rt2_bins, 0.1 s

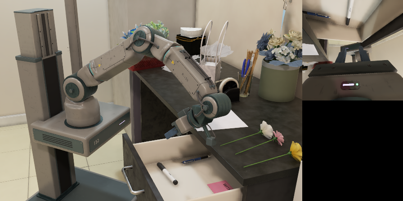R 516 -80 190, -69 23 -68, -33 -94 2, 40. Camera 892 -987 711, -42 83 -38, 89 45 -1

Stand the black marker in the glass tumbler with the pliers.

0 133 122 112 127 126 103 162
